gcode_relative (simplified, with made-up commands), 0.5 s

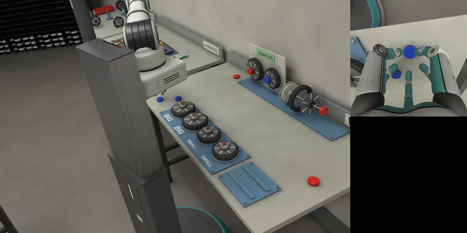R 383 511 68, 0 0 -100, 97 25 0, 55, tips 0 -36 147, 33 -11 147, 21 29 147, -21 29 147, -34 -11 146. Base. Camera -506 -1010 957, 46 72 -53, 77 -61 -17

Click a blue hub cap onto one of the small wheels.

G91 G1 X0.2 Y4.2 Z-23.6
